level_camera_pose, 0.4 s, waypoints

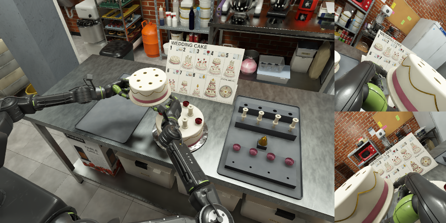R -65 597 665, -59 26 77, 78 -5 62, 51, tips 14 2 125, 13 93 126, 6 44 69, -10 41 61, -22 40 55. L -189 598 748, 94 27 -23, -25 5 -97, 49, tips 13 -3 125, 13 -91 126, 6 -44 71, -10 -41 63, -22 -40 57. Base. Camera 826, -5 70 71, 100 7 0
R484649416441526577578495562051t500500500i500500500m500500500r500500500l500500500 L453649437594527477475505403049t500500500i500500500m500500500r500500500l500500500 B500500500

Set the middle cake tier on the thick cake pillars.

R504647409440526576578494563051t502499500i502500500m500500499l501500500 L474647429594527478475505403047t502498500i502503500l501500500
